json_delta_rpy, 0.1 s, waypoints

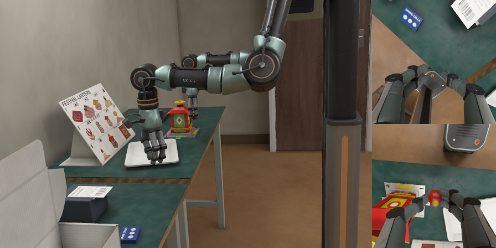R 473 -294 120, 0 -1 -100, -14 99 -1, 18, tips 0 -17 145, 12 18 146, -12 18 147. L 457 402 172, 0 0 -100, 68 -74 0, 26, tips 0 22 146, 12 -20 146, -12 -20 146. Base. Camera 93 1531 583, 22 -94 -26, -98 -20 -7

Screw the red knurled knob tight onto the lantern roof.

{"right": {"position": {"x": 26.7, "y": -31.9, "z": 40.2}, "rotation": {"roll": 0.0, "pitch": 0.1, "yaw": 18.5}, "grip": 0.03, "thumb": {"thumb_x": 0.0, "thumb_y": 20.5, "thumb_z": -9.3}, "index": {"index_x": 0.0, "index_y": -15.4, "index_z": -6.3}, "middle": {"middle_x": 0.0, "middle_y": -16.8, "middle_z": -6.1}}, "left": {"position": {"x": 0.6, "y": -0.5, "z": -0.1}, "rotation": {"roll": 0.1, "pitch": 0.2, "yaw": 0.0}, "grip": 0.21, "thumb": {"thumb_x": 0.0, "thumb_y": 0.2, "thumb_z": 0.1}, "index": {"index_x": 0.0, "index_y": -0.3, "index_z": 0.1}, "middle": {"middle_x": 0.0, "middle_y": -0.3, "middle_z": 0.1}}, "base": {"forward": -0.1, "left": -0.3, "turn_left": -0.1}}
